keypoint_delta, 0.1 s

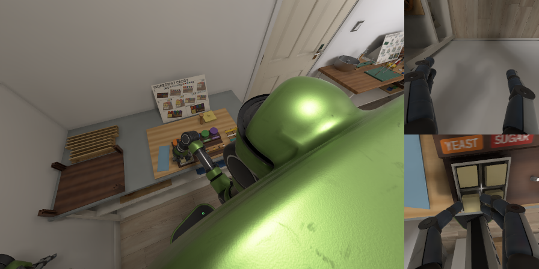R -123 811 365, 2 100 3, 94 -2 34, 31, tips 0 -24 146, 12 23 147, -12 24 147. L -639 787 -178, -14 99 2, 25 6 -97, 126, tips 0 75 145, 12 -74 147, -12 -74 147. Base. Head -45 55. Camera 871, 0 82 57, 100 0 0

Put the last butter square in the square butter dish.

R501485501490499498508500502t500495500i500506500m500506500 L500500500
